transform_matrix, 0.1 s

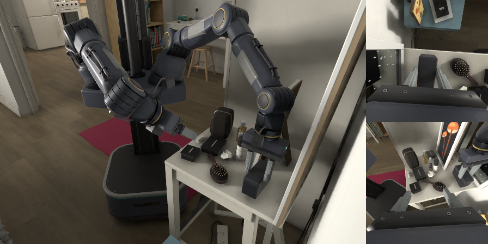R 544 173 827, -43 59 -68, 81 58 0, 84. L 629 384 714, 9 -10 -99, -72 -70 0, 46. Camera 1126 121 1190, -86 8 -50, 10 99 -1
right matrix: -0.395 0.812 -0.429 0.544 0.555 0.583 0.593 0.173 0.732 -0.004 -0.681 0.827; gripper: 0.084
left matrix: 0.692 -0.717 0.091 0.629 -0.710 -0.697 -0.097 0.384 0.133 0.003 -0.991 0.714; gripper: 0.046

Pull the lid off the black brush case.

left matrix: 0.662 -0.735 0.148 0.609 -0.713 -0.678 -0.177 0.365 0.230 0.012 -0.973 0.739; gripper: 0.036
